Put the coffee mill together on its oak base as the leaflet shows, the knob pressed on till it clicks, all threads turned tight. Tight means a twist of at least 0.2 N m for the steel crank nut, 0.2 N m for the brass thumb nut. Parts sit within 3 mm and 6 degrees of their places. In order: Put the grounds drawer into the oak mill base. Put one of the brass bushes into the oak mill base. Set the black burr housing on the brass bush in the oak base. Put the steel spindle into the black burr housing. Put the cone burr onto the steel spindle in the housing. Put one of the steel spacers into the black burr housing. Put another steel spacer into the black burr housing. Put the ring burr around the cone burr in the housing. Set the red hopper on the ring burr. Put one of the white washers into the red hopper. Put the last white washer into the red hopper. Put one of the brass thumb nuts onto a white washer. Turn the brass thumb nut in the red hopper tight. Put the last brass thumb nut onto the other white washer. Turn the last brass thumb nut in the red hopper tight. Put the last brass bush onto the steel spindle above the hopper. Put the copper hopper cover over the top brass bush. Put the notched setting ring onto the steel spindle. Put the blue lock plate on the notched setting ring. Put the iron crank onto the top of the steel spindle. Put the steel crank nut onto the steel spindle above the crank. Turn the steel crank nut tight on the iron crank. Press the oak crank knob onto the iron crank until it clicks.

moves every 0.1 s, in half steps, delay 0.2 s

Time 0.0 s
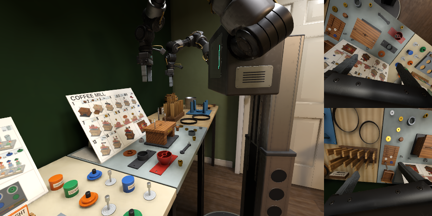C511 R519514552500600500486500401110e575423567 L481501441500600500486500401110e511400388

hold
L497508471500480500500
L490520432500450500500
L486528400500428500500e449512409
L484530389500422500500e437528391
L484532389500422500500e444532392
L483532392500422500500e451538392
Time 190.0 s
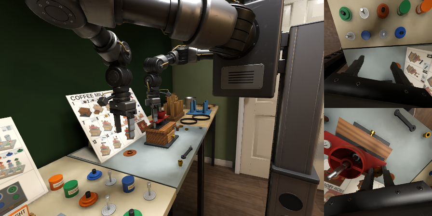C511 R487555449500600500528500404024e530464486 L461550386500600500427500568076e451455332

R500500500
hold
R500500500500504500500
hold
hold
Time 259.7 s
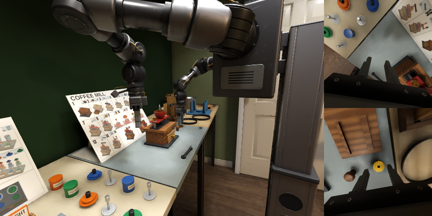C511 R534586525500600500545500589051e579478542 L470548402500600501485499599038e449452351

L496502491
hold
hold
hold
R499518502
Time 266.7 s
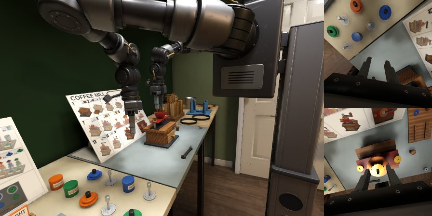C511 R494540465499600501547500588045e539445499 L467550394500600500477500597038e449455342

R451516606512494523500e524504542
R471540604512494523500
R487556597512496523500
R499568592509496520500
R505572589507496516500
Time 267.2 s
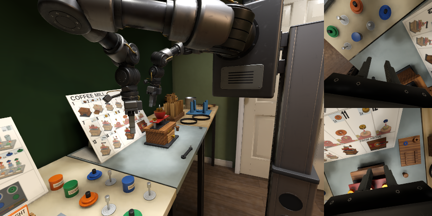C511 R482543491480597510543500590033e544446508 L467550394500600500477500597038e449455342

R506574587504498509500e532570556
R508576588
R508576588e531574542
R507572586e526572534
R508576584
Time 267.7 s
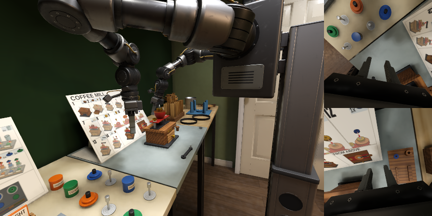C511 R483562514471595513541500591033e551461522 L467550394500600500477500597038e449455342

R509574580
R505564561e514566508
R503550539
R503530518
hold
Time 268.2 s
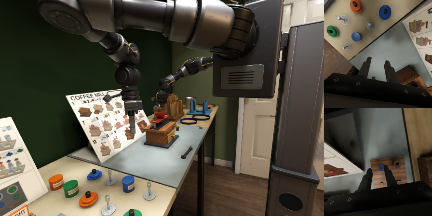C511 R485581533471595513541500591033e556479527 L467550394500600500477500597038e449455342

hold
hold
hold
R500520500
R500538500
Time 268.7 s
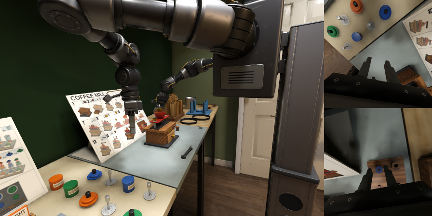C511 R485583534471595513541500591033e557483527 L467550394500600500477500597038e449455342

R501536498
R500518500
R500506500
hold
hold
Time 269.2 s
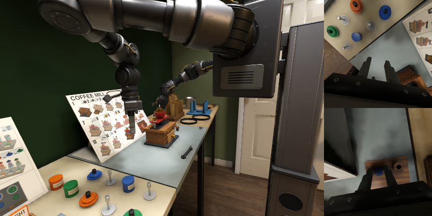C511 R485589534471595513541500591033e556487525 L467550394500600500477500597038e449455342

R500500500500500500482
hold
hold
hold
hold
hold
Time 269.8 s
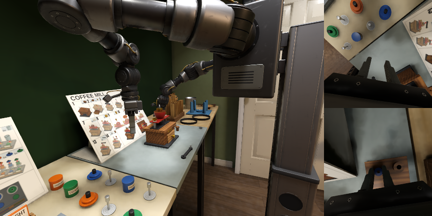C511 R485589534471595513541500591022e556488525 L467550394500600500477500597038e449455342

hold
R500500500500500500490
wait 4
R502470501
R503442495
R505424468500502500500
R510426436500502500500
R511426423
R511428418500502500500
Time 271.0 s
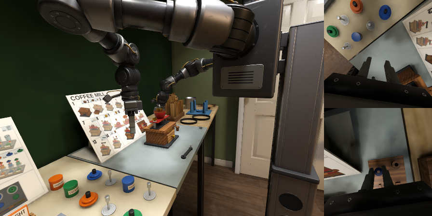C511 R486580532471595513542500591022e558480528 L467550394500600500477500597038e449455342

R511428418
R513428419499502497500e482442483
R511426418498504499500
R511428418
R512428417
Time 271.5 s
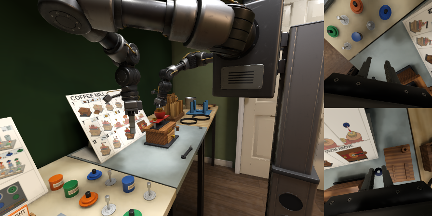C511 R489561511470594514543500590022e557466528 L467550394500600500477500597038e449455342

R513428419501502498500
R513428419
R511428418500502500500
R510428420498504499500e477428445
R513430419e479416434
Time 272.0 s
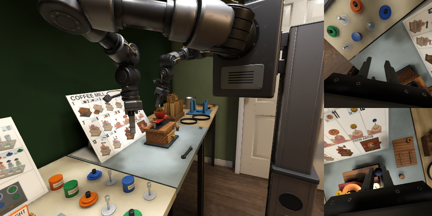C511 R492542490471594515545500589022e551453520 L467550394500600500477500597038e449455342

R513434415e481422430
R515446416501502498500e483430427
R509484438e483462443
R505518464e481498465
R501524487e489512491
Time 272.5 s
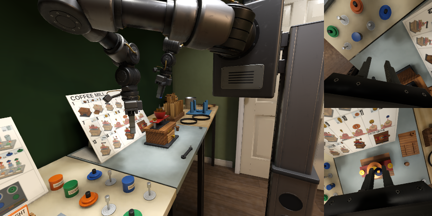C511 R495524469471594516547500588022e546434503 L467550394500600500477500597038e449455342

hold
R502502501
hold
hold
hold
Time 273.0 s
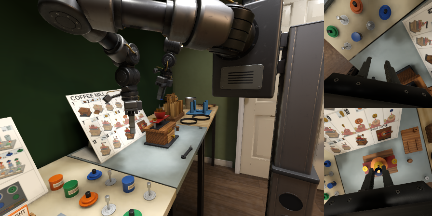C511 R495527464472595516548500588022e543434499 L467550394500600500477500597038e449455342

R490518506500498500500
R482536510498496499500
R486536508
R495522504499498502500
R501516498
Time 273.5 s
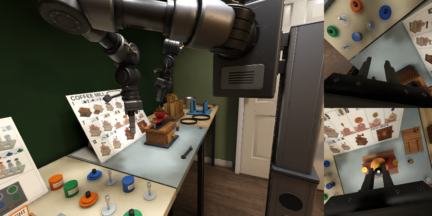C511 R494531464472595515547500588022e542437499 L467550394500600500477500597038e449455342

R502514497
R501512498
R500512500
R499514502
R502514501
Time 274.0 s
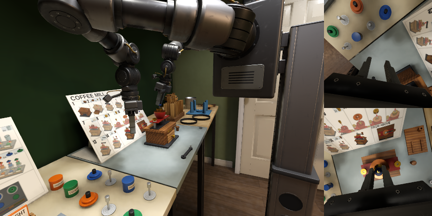C511 R493536465471595515546500589022e541441500 L467550394500600500477500597038e449455342

R502508501
hold
hold
hold
R500508500
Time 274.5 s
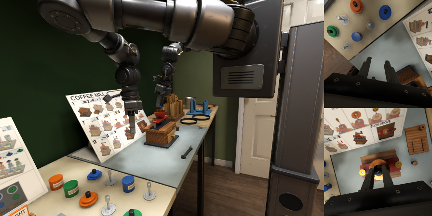C511 R493538465471595515546500589022e540443500 L467550394500600500477500597038e449455342

R500514500
hold
hold
hold
R500500500500500500510
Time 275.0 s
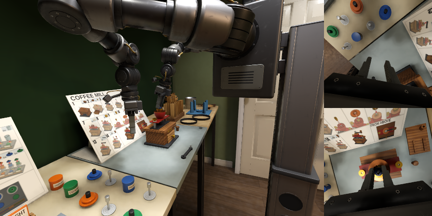C511 R493540465471595515546500589022e540444500 L467550394500600500477500597038e449455342

hold
hold
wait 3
R503490499 L536518514500486500487
R503476502500496500500 L572536531500472500500
R514448511498476496500 L590546540500466500500e492530600
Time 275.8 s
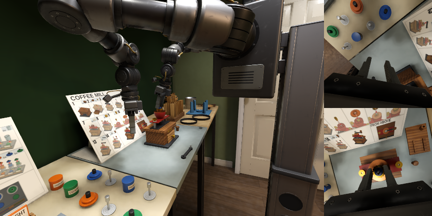C511 R493540465471595515546500589032e540444500 L467550394500600500477500597038e449455342

R531430523498454492500 L592544541500464500500e501534612
R553448541497442489500 L592544541500464500500e508540616
R572484555497438489500 L593544539500464500500e516548619
R580514561498438487500 L590544537500464500500e525550622
R581528564500438488500 L589546539501464498500e537550622
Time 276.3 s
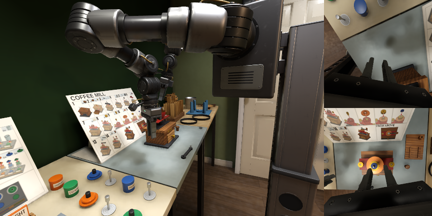C511 R499528469473596506520499598032e549435510 L488561403499600500450500587025e448463368

R581532564503438488500e569514569 L589546539501464498500e547552616
R581530564503438488500 L588546536500464500500
R581528564504438489500 L588546536500464500500
R583536563506440490500 L586552532500468500500
R581532567506438490500 L567544528500480500500
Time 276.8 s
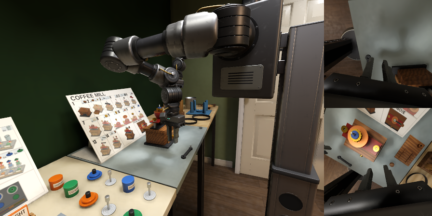C511 R520534486484598494465500594032e568438530 L511573413499600500425500567025e459476399

R578530568508438491500e560510536 L543536518500492500500
R579530566510438492500e559508530 L518522509
R578530565511440493500
R579530566510438494500e567534533
R575528566510442494500e572538536
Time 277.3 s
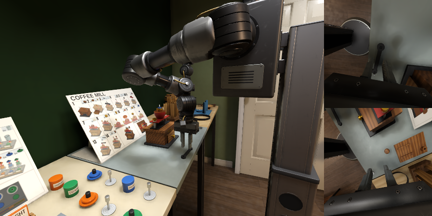C511 R541543503495600494421500561032e585442541 L526583419499600500416500554025e471489414

R564526557507462497500e564532526 L502500501
R545520541e554524518
R525510520e533518511
hold
hold
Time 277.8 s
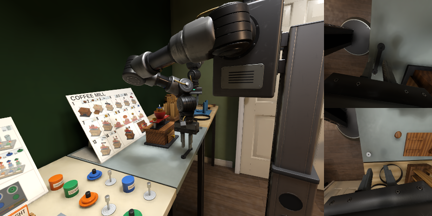C511 R559550518500600500404500527032e602450548 L526583419499600500416500554025e471489414

hold
R499500502
L499516502
L499544502
L499552502
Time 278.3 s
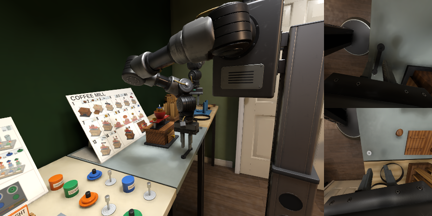C511 R560550518500600500404500527032e603451549 L526583419500600500416500554025e471489414

L499536502
L500514500
L500504500
hold
hold
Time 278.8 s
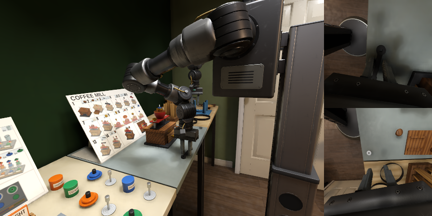C511 R559550519500600500404500527032e603451549 L526592420500600500416500554025e472497411

L500500500501500498482
hold
hold
hold
hold
